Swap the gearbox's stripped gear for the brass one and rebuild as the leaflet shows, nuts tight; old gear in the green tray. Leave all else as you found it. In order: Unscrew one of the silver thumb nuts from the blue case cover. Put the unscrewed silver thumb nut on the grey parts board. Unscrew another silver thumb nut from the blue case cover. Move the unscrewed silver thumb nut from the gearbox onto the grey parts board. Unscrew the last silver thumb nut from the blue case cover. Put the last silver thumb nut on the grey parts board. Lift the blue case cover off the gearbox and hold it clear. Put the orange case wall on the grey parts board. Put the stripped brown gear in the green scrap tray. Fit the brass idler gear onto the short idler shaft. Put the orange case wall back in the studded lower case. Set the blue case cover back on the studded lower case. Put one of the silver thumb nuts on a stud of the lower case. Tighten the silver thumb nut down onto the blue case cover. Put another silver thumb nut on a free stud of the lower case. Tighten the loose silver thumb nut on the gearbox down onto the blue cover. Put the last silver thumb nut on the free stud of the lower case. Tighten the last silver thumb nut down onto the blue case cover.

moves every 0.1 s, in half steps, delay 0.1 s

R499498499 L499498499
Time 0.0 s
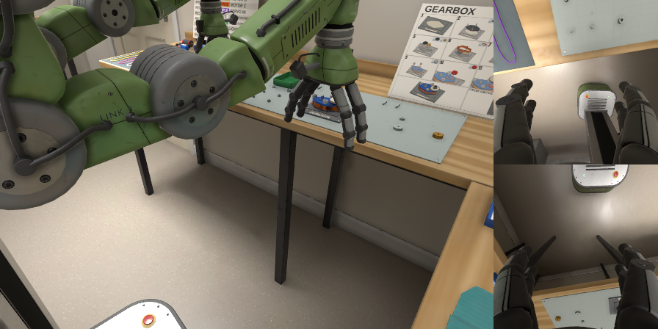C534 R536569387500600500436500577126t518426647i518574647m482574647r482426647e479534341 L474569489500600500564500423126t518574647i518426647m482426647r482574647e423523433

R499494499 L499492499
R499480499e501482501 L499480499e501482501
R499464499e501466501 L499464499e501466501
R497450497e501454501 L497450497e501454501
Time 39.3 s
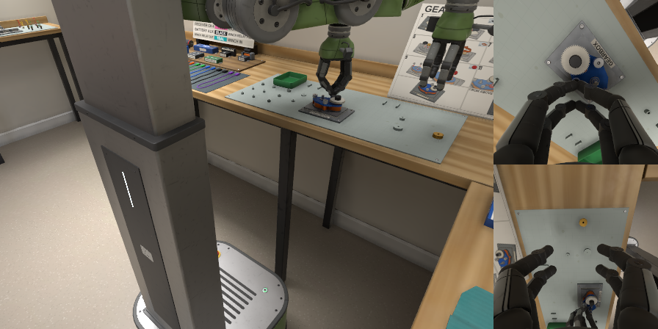C534 R614565439500600501437500423066t518459647i518541647m482541647r482459647e544515410 L561584478501600499402501479000t518507646i518496645m482494647r482506647e484525467

L481514488501376502500
L483512485501384502500
L489498490501426502500
L492484498
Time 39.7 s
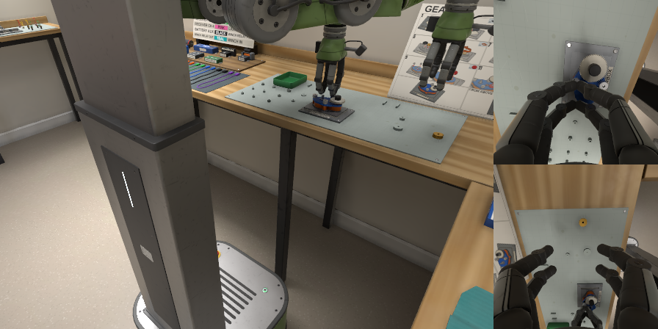C534 R614565439500600501437500423066t518459647i518541647m482541647r482459647e544515410 L558584476501600499452500412000t518507646i518495645m482495647r482506647e481522466

L488482503501494502500i500508497m500512494
L482488504
L485494502
hold
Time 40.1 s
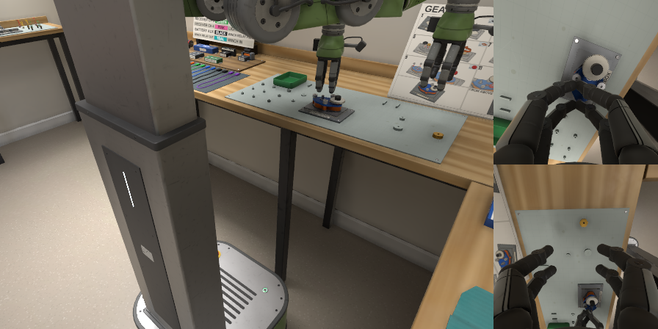C534 R615565439500600500437500423066t518459647i518541647m482541647r482459647e544515410 L556582476500600500464500407000t518506646i518494645m482495647r482506647e478521466

L497498499
hold
L500500500500508500500t500495499i500505499m500507497r500492497
L505498504500548500500t500497499i500503499m500506497r500493497
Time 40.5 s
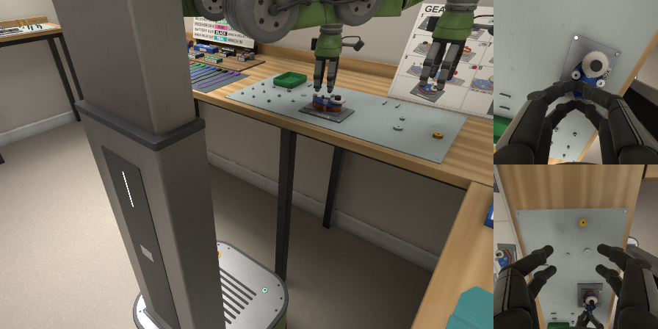C534 R615565439500600501437500423066t518459647i518541647m482541647r482459647e544515410 L555582476500600500464500407000t518506646i518494645m482495647r482506647e479521466

L511498510500594500500m500505497r500494497
L515500509500616500500
L520498506500620500500
L521498503500620500500
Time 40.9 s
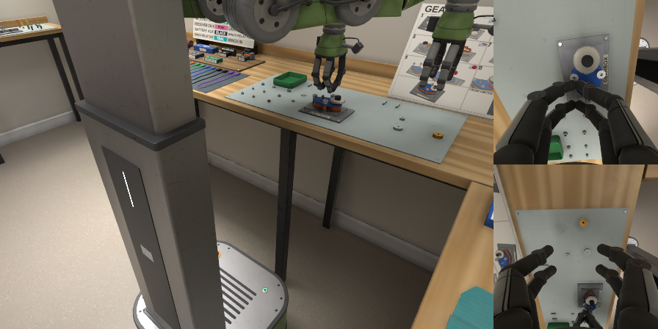C534 R615565439500600501437500423066t518459647i518541647m482541647r482459647e544515410 L558582477500600500419500442000t518506647i518494646m482494647r482506647e481522466

L520498502499620498500
L517500497499620498500i500503499
Re503498501 L515498493502620499500m500505498r500495498e519518500
Re503496501 L512498490502620499500t500497498e517520497
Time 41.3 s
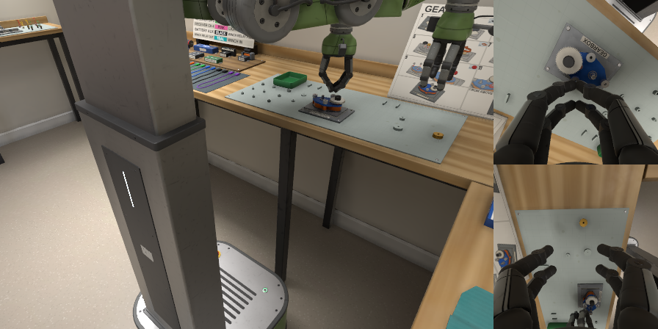C534 R615565439500600500437500423066t518459647i518541647m482541647r482459647e544515410 L563582478500600500403500526000t518506647i518494646m482494647r482506647e486524467

L510502489500612500500
L505516492500570500500
L499528498500518500500
L493520507499454498500
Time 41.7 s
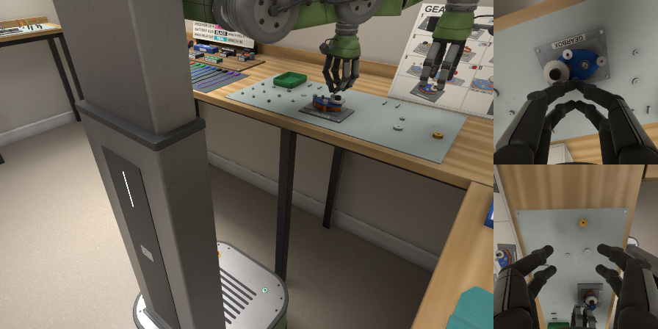C534 R615565439500600500437500423066t518459647i518541647m482541647r482459647e544515410 L566584476500600500447500585000t518507646i518494645m482494647r482506647e489528466

L487516513500406500500t500495498i500504499m500507497r500493497
L482514513500382500500t500493497i500507497m500511495r500489495
L479514511500378500500
L477514505500378500500m500511495
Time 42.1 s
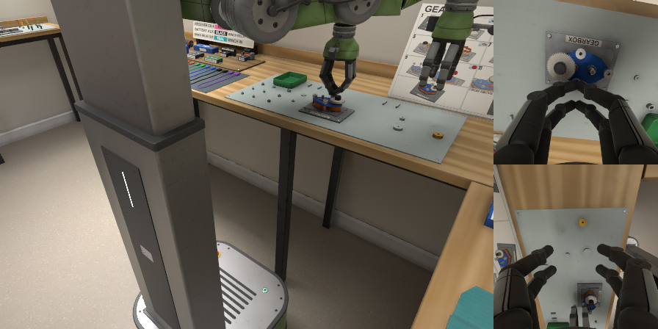C534 R614565439500600501437500423066t518459647i518541647m482541647r482459647e544515410 L564584478500600500406501534000t518507646i518495644m482494647r482506647e487525467

L475514502501376502500t501493498i500507498r500489495
L476514496501376502500m500512495e478500495
L476514492501378502500e480504494
L480514487501376502500t500492497m500513495r500488495
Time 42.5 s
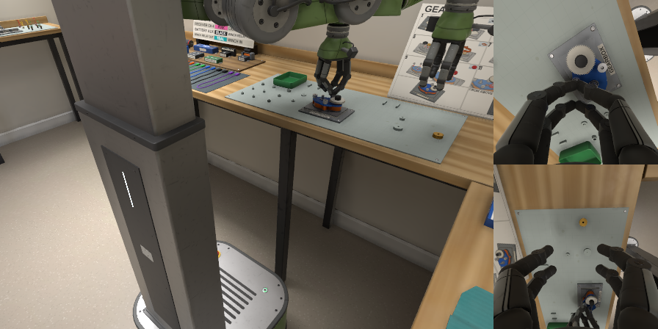C534 R614564439500600501437500423066t518459647i518541647m482541647r482459647e544515410 L560584478501600499409500459000t518507646i518495645m482494647r482506647e484524467

L485512483501384502500i500508497m500512495
L490498488501426502500
L495484496501480502500
L501482506501542502500
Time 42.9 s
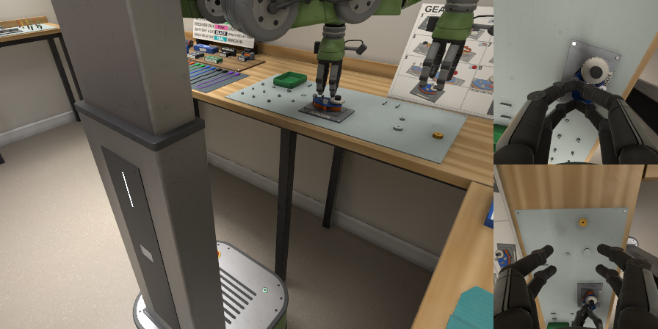C534 R615565439500600500437500423066t518459647i518541647m482541647r482459647e544515410 L557584475500600500462500407000t518506646i518495645m482495647r482506647e481521466

L505488511500592500500
L507496512500614500500
L511496510502620499500
L513498506502620499500
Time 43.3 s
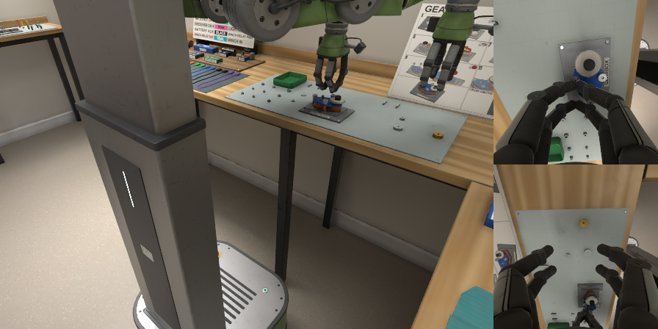C534 R615565439500600500437500423066t518459647i518541647m482541647r482459647e544514410 L559582477500600500413500450000t518506646i518494645m482495647r482506647e483523467

L515500502500620500500e521516503
Re504506502 L515498498500620500500t501495499i500505499m500508497r500492497e521516503
Re503500501 L514498496500620500500t500497498i500503499m500506497r500494497e519514500
L514496491500620500500t500497498i500503499
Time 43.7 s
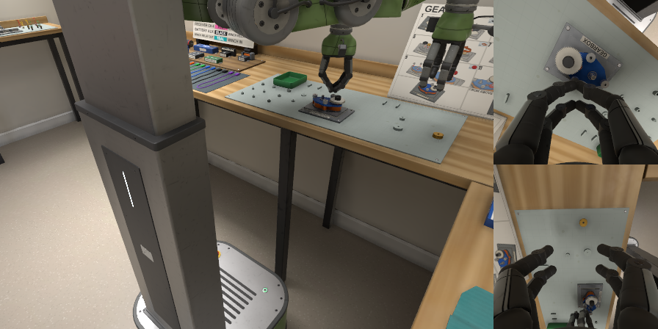C534 R615565439500600501437500422066t518459647i518541647m482541647r482459647e544515410 L563582478500600500407500536000t518506647i518494646m482494647r482506647e487526467

L509502487500612500500t500497498m500506497
L504516491500572500500
L499528498500518500500m500505497
L494522506499454498500r500494497
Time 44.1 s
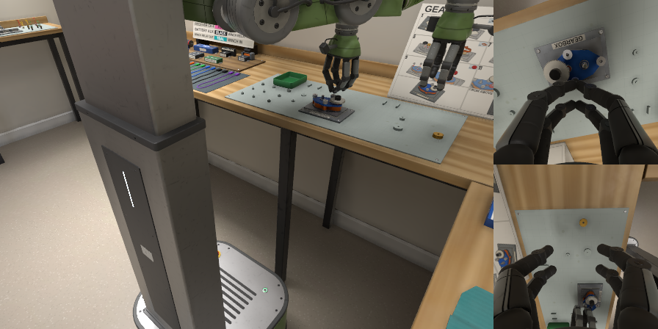C534 R615565439500600501437500423066t518459647i518541647m482541647r482459647e544515410 L565584476499600500448500585000t518507646i518494645m482494647r482506647e489528466

L487514513500404500500t500495498i500504499m500508497r500492497
L482514513500382500500t500492497i500507497m500512495r500489495
L480514510500378500500
L477514505502376499500m500512495r500488495e478502499
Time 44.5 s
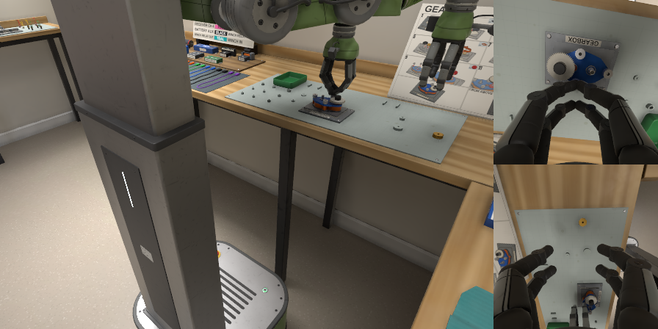C534 R614565439500600501437500423066t518459647i518541647m482541647r482459647e544515410 L563584478500600499406500534000t518507646i518495645m482494647r482506647e487526467

L477514500503376501500e476506496
L475514494501376502500i500508498
L478514491500376500500
L482514486500376500500
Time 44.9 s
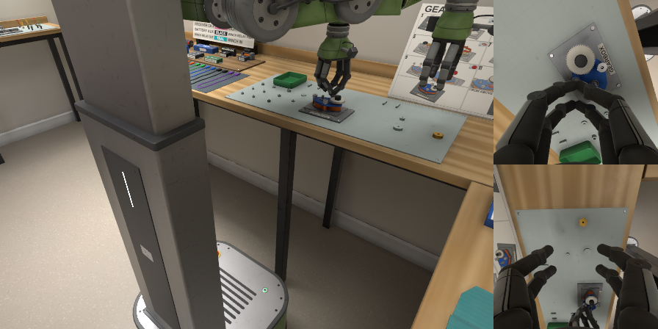C534 R614565439500600501437500423066t518459647i518541647m482541647r482459647e544515410 L559584478501600500414500448000t518506646i518495645m482494647r482506647e482524467

L485512483501386502500m500513495
L490498488501428502500
L495484496501478502500
L501482506501542502500
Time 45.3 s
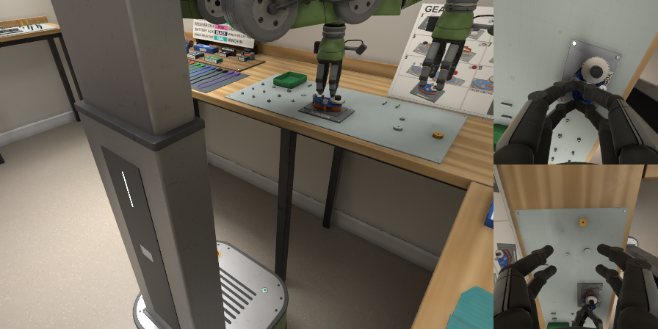C534 R615565439500600500437500423066t518459647i518541647m482541647r482459647e544515410 L557584475501600500462500408000t518506647i518495646m482495647r482506647e480522465

L506488510500592500500t500492497i500508496m500512494
L507496512500614500500
Re501500502 L511496510500620500500e518518505
L513498506500620500500
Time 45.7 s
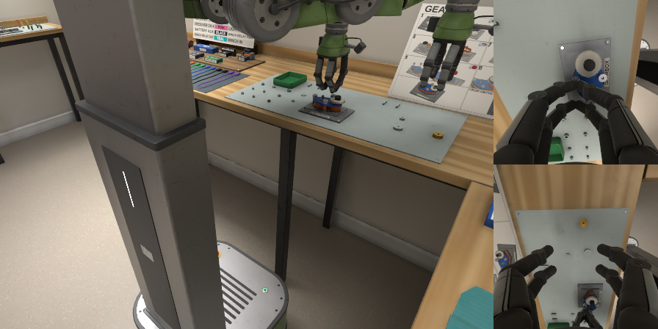C534 R615565439500600501437500423066t518459647i518541647m482541647r482459647e544515410 L559582477500600500413500450000t518506647i518495646m482495647r482506647e483524467

L515500502500620500500
L515498498500620500500t500496498i500505499m500508497r500492497
L515498493500620500500t500497498i500503499m500506497r500493497
L512498490502620499500m500505497r500494497
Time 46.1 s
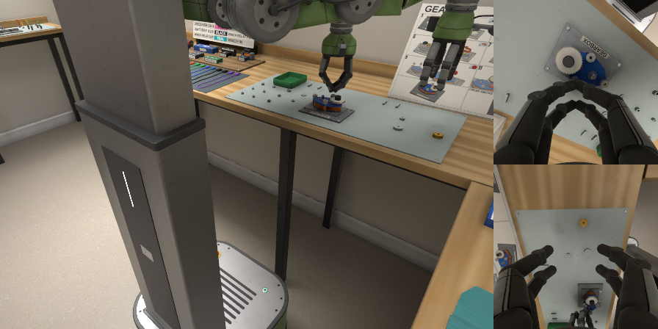C534 R615565439500600500437500423066t518459647i518541647m482541647r482459647e544515410 L563582478500600500407500536000t518506647i518494646m482495647r482506647e487526467

L510502489501612497500
L503516493500570500500
L499528498500518500500t500497498
L493522504500456500500i500503498
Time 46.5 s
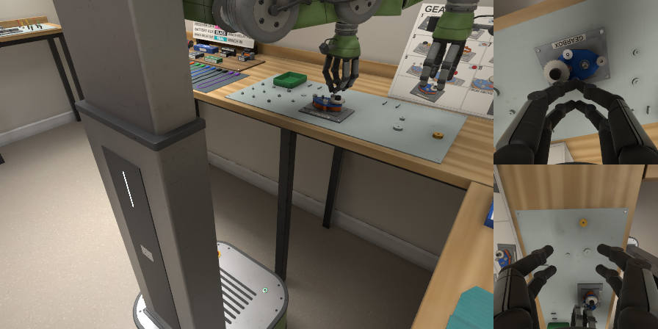C534 R615565439500600501437500423066t518459647i518541647m482541647r482459647e544515410 L565583476500600500446500584000t518507647i518494646m482494647r482506647e489528466

L487514513500406500500t500495498i500504499m500508497r500492497
L482514513500382500500t500492497i500507498m500511495r500489495e486504504
L479514511500378500500m500512495
L477514505500376500500r500488495
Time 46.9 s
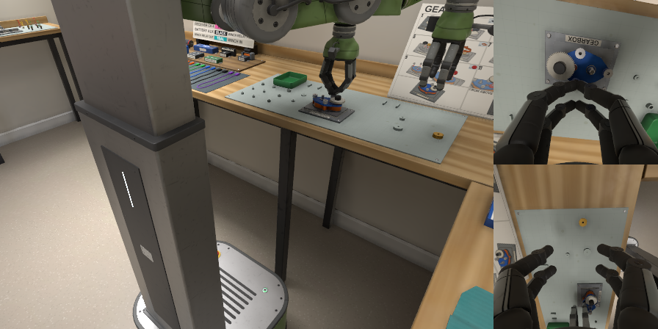C534 R614565439500600501437500423066t518459647i518541647m482541647r482459647e544515410 L563584478500600500406500534000t518507646i518496644m482494647r482506647e487527467

L477514500500376500500
L476514496501376502500t501491497m500512495
L477514493501378502500
L481514488501378502500
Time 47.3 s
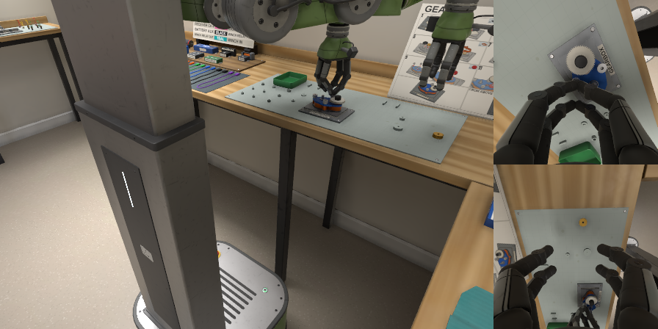C534 R614564439500600501437500423066t518459647i518541647m482541647r482459647e544515410 L560584477501600499414500449000t518507646i518496645m482494647r482506647e483524467

L483512485501384502500e486496492
L489498490501424502500
L493484497t500492497i500507497
L489482502
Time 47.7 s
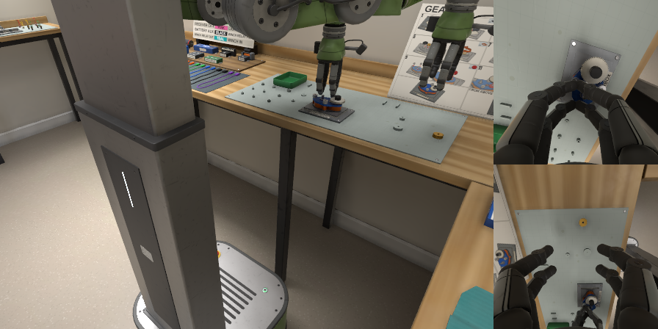C534 R615565439500600500437500423066t518459647i518541647m482541647r482459647e544515410 L557584475500600499463500407000t519506647i518495646m482494647r482506647e480523466

L482488504
L483496503
hold
hold
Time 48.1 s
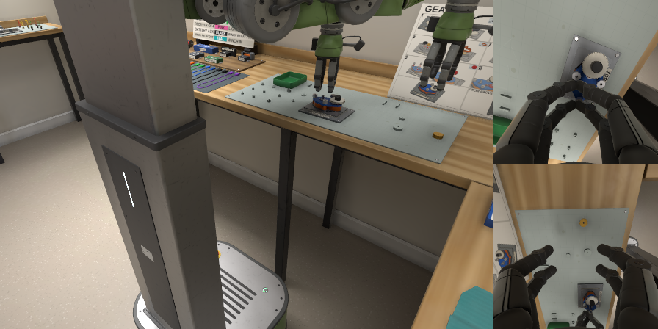C534 R614564439500600501437500423066t518459647i518541647m482541647r482459647e544515410 L555582476500600500464500407000t518506647i518495646m482494647r482506647e478522466

hold
Lt500495498i500505499m500508497r500492497
Lt500497498i500503499m500506497r500494497
L499498503500526500500i500503499
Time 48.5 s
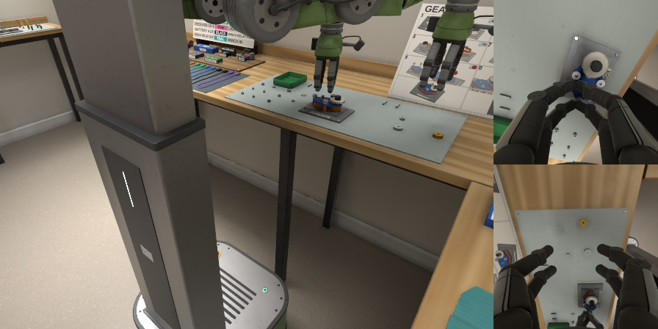C534 R615565439500600500437500423066t518459647i518541647m482541647r482459647e544515410 L556582476500600500464500407000t518506647i518494646m482494647r482506647e479522466

L507498507500572500500m500506497
L515498509500606500500r500494497
L519500507500618500500
L520500506502620499500m500506497
